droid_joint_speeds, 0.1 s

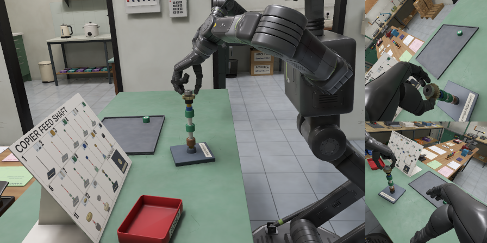R joints 120 71 -79 118 115 -73 39, 375 -193 338, -16 39 -91, 92 39 0, 96, tips 15 -12 123, 21 106 124, 4 106 125, -13 107 122, -28 104 102. L joints 134 46 -110 120 87 -63 57, 449 129 246, 0 1 -100, -95 31 0, 35, tips 15 -22 124, 24 -72 125, 6 -72 125, -10 -40 66, -22 -39 59. Torso joints 251. Base. Camera 364 1199 540, 10 -93 -35, -99 -8 -6

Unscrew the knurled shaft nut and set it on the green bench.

[0.00, 0.00, 0.00, 0.00, 0.00, 0.00, 0.00, 0.00, 0.000, 0.000, 0.000, 0.000, 0.000, 0.000, 0.000, 0.000, 0.000, 0.000, 0.000, 0.000, 0.000, 0.000, 0.000, -0.46, 0.19, 0.41, -0.43, 1.04, 0.17, -2.39, 0.64, 0.000, 0.000, 0.000, 0.000, 0.000, 0.000, 0.000, 0.000, 0.000, 0.000, 0.000, 0.000, 0.000, 0.000, 0.000, 0.001, 0.000, 0.000, 0.00]
